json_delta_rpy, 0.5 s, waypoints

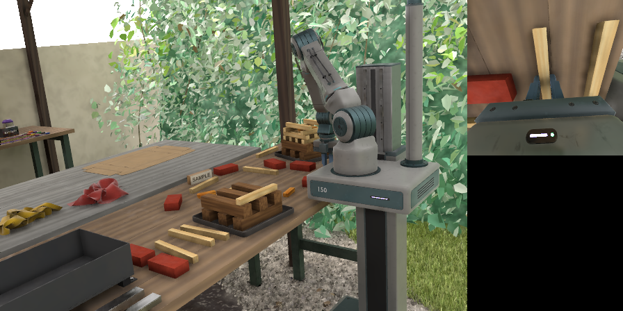R -241 -270 17, 1 0 -100, -2 100 0, 19. Base. Camera 1495 692 585, -74 -63 -24, -63 77 -9

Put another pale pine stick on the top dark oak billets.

{"arm": {"position": {"x": 26.5, "y": -16.3, "z": 77.3}, "rotation": {"roll": -0.2, "pitch": 0.1, "yaw": 10.1}, "grip": 0.11}}
